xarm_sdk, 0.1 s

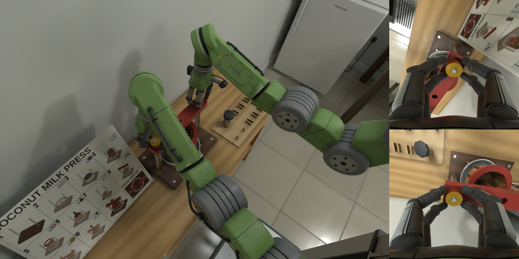R 605 -179 245, 1 0 -100, -18 98 0, 27, tips 19 -21 147, 18 22 147, -18 22 146, -18 -22 146. L 603 57 245, 0 0 -100, 89 46 0, 27, tips 18 22 147, 18 -22 147, -18 -22 146, -18 22 147. Base. Camera 293 300 928, 30 -45 -84, -78 -62 5
right.set_servo_cartesian([604.8, -178.7, 245.3, 179.9, 0.3, -169.7])
right.set_gripper_position(181)
right.move_thumb(18.7, -21.2, 147.0)
right.move_index(18.4, 21.7, 146.6)
right.move_middle(-18.4, 21.5, 146.5)
right.move_ring(-18.4, -21.9, 146.4)
left.set_servo_cartesian([603.0, 57.4, 245.3, 179.8, 0.0, 117.3])
left.set_gripper_position(185)
left.move_thumb(18.3, 21.6, 146.7)
left.move_index(18.4, -21.9, 146.7)
left.move_middle(-18.4, -21.9, 146.5)
left.move_ring(-18.4, 21.6, 146.6)
base.move(0.0, 0.0, 0.0)

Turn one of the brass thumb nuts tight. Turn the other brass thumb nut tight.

right.set_servo_cartesian([604.5, -179.2, 245.5, 180.4, 0.2, -141.1])
right.set_gripper_position(182)
right.move_thumb(18.4, -22.0, 146.8)
right.move_index(18.4, 21.5, 146.8)
right.move_middle(-18.4, 22.4, 146.9)
right.move_ring(-18.4, -21.7, 146.4)
left.set_servo_cartesian([603.1, 57.5, 245.1, 180.1, 0.1, 145.6])
left.set_gripper_position(184)
left.move_thumb(18.1, 22.1, 146.7)
left.move_index(18.4, -22.4, 146.7)
left.move_middle(-18.4, -22.4, 146.5)
left.move_ring(-18.4, 22.0, 146.7)
